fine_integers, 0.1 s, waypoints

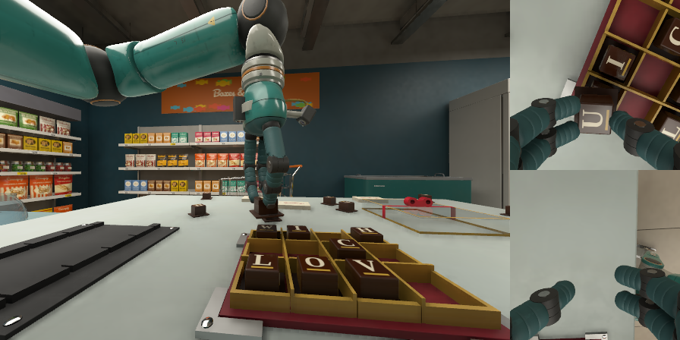R 378 -258 134, 1 0 -100, -97 -25 -1, 32, tips 0 -25 145, 12 24 146, -12 24 146. L 410 102 77, 3 -1 -100, -82 -57 -2, 22, tips 0 20 144, 12 -19 146, -12 -19 146. Base. Head 20 0. Camera 177 31 111, 94 35 0, 35 -94 0
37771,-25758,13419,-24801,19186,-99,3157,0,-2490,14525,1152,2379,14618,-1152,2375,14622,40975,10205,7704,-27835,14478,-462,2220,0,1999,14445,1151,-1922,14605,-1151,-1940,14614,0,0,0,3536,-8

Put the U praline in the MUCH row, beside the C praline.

37768,-25720,13447,-24798,19184,-89,3170,0,-2497,14520,1151,2322,14607,-1152,2318,14611,38777,6721,7637,-25626,18238,-423,712,0,333,13785,1152,-622,14205,-1152,-636,14201,24,35,-5,3536,-95
